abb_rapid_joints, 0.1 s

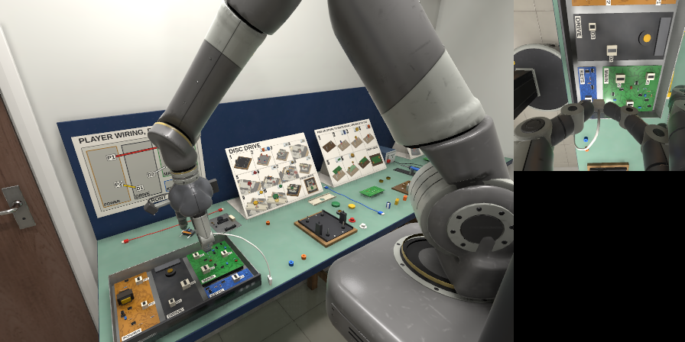R joints -41 25 -4 111 -19 54 28, 461 278 987, 1 -10 -100, 100 -3 2, 11, tips 0 -19 175, 30 102 174, 0 15 177, -30 95 176. Torso joints 802. Base. Camera -79 402 1380, 82 -44 -37, -49 -87 -5
MoveAbsJ [-40.8,25.4,-3.9,111.2,-18.6,54.1,27.8], vmax, fine, tool0;
g_MoveTo 11.4;
Set_thumb [0.0,-19.2,174.6];
Set_index [30.3,102.5,173.7];
Set_middle [0.0,15.5,177.2];
Set_ring [-30.3,94.6,175.7];
Set_torso [801.7];
Set_base [0.0,0.0,0.0];

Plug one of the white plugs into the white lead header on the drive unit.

MoveAbsJ [-44.5,33.6,-4.3,102.2,-23.4,59.7,28.5], vmax, fine, tool0;
g_MoveTo 0.1;
Set_thumb [0.0,0.2,166.0];
Set_index [30.3,107.7,170.1];
Set_middle [0.0,-12.0,164.0];
Set_ring [-30.3,95.1,175.7];
